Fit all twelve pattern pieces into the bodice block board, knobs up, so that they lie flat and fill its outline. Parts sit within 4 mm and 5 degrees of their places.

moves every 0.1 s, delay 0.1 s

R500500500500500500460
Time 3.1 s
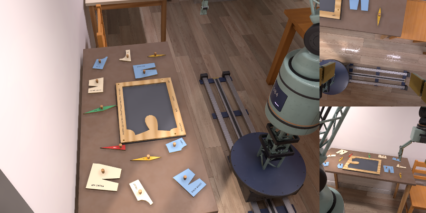C547 R557698624500600500484500599176e618529569

R498502498500499500460
R494505496500497500460
R487510492500494500460
R480515487500491500460
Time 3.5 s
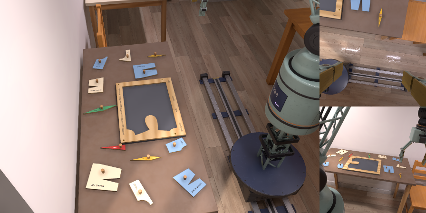C547 R555700623500600500481500598140e617530569

R472521481500487500460
R466526477500484500460
R463529476500482501460
R463529475500482501460
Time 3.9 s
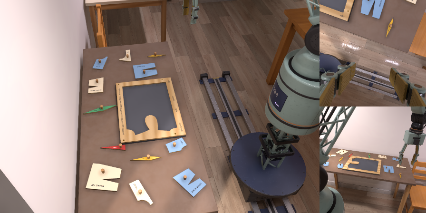C547 R542710614501600500461500592083e606535569

R463528475500482502461
R462529475500482502500
R462529475499482502500
R462529474499482502500
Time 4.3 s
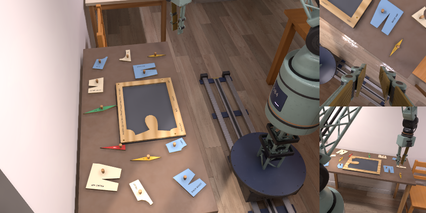C547 R528721605502600501440500580036e590544567

R462528475499482502500
R463529474500482502500
R462529475500482502500
R462529475499482502500
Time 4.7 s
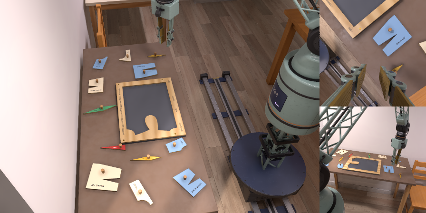C547 R511734593502600500420501560036e574555563

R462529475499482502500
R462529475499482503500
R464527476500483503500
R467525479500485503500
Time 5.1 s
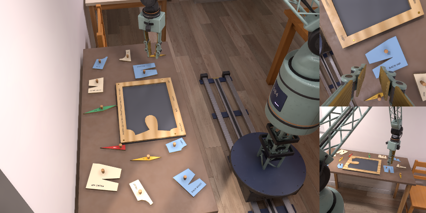C547 R493748581502600500405502533036e560568558

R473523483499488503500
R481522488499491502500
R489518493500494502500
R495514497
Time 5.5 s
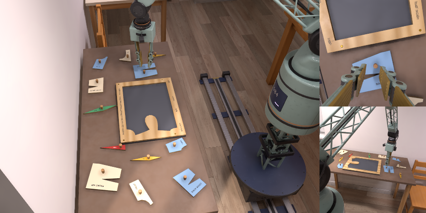C547 R482758574502600500401502516036e550579553

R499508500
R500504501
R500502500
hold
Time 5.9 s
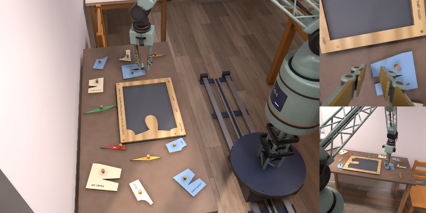C547 R482762574501600500401501515036e548582553

hold
hold
R494501500
R486501499
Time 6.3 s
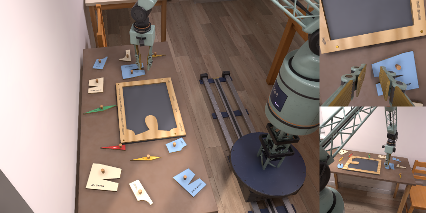C547 R481762574500600500401500515036e548581553

R474503499
R465504498
R465506498
R472507499
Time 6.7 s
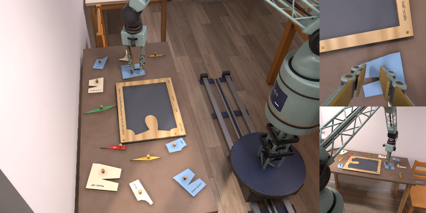C547 R471763573501600500401501515036e544588552

R484505500
R494504500
R499505500
R500508500
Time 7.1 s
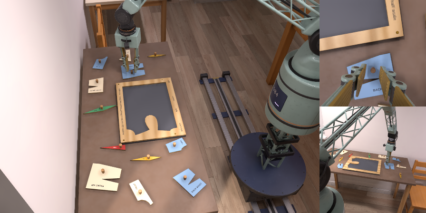C547 R463765573502600500401502515036e540594552

R500512500
R500512500
R500510500
R500506500
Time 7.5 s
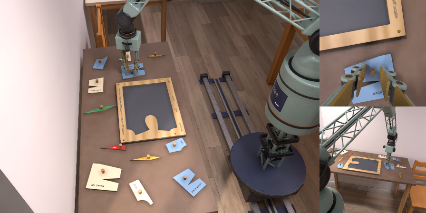C547 R463770573501600500401501515036e538597552

R500502500
hold
hold
R500501500500501500471
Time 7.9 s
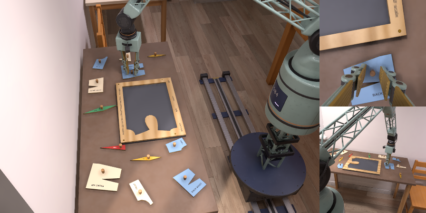C547 R463771573500600500401500515036e538597552

hold
R500501500500500500500
hold
hold
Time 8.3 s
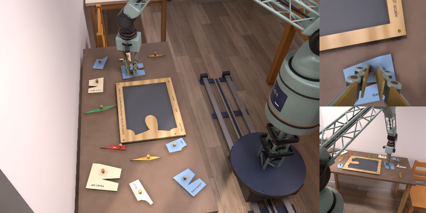C547 R463771573500600500401500516021e538597552

hold
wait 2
R500495500
R500488500
R500479500
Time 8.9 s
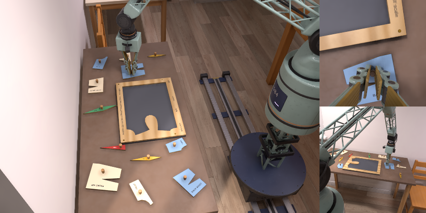C547 R463771573500600500401500515012e538597552

R500473500
R502474498500503499500
R505479494500508499500
R510488487500515499500
